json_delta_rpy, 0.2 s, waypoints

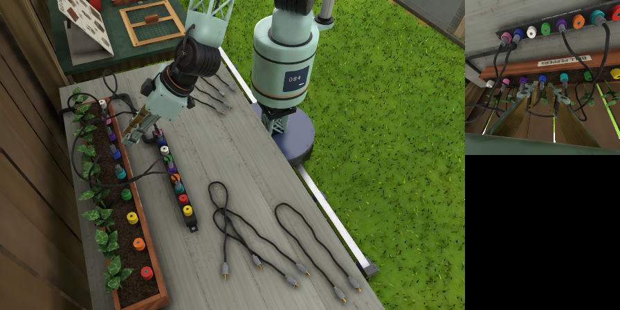R 422 -776 183, -20 -62 -75, 94 -33 2, 26. Camera 1154 -759 930, -57 24 -79, 40 92 0

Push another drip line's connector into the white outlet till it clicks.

{"arm": {"position": {"x": 5.3, "y": 45.6, "z": 35.2}, "rotation": {"roll": 0.3, "pitch": -0.1, "yaw": 2.3}}}
